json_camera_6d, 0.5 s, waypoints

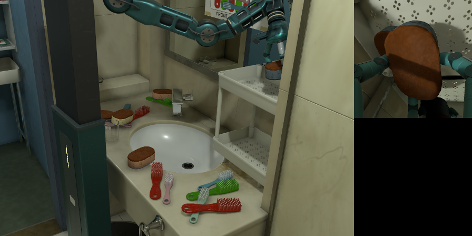R 390 -189 1356, 27 92 27, 26 -34 90, 81, tips 0 -44 153, 45 26 153, -43 25 153. Base. Camera 855, 3 -90 -43
{"arm": {"position": [0.390, -0.189, 1.356], "rotation": [-0.929, 0.172, 0.329, 0.258, -0.339, 0.905], "gripper": 0.081, "thumb": [0.000, -0.044, 0.153], "index": [0.045, 0.026, 0.153], "middle": [-0.043, 0.025, 0.153]}, "base": [0.000, 0.000, 0.000]}

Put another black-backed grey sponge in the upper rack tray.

{"arm": {"position": [0.427, -0.173, 1.316], "rotation": [-0.656, 0.124, 0.744, 0.634, -0.444, 0.633], "gripper": 0.065, "thumb": [0.000, -0.041, 0.153], "index": [0.038, 0.022, 0.152], "middle": [-0.039, 0.023, 0.153]}, "base": [0.000, 0.000, 0.000]}
